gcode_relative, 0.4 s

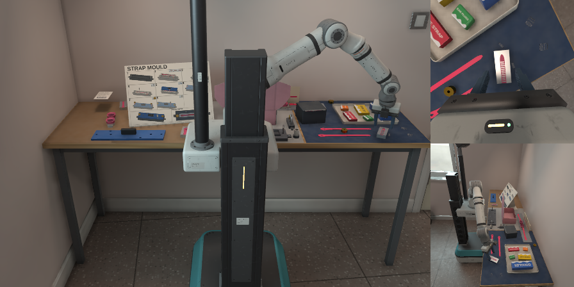R 283 -655 58, 29 -15 -94, -45 -89 0, 58. Base. Camera -1442 65 839, 89 2 -45, 2 -100 -1

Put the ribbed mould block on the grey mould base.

G91 G1 X7.4 Y-4.5 Z-25.8
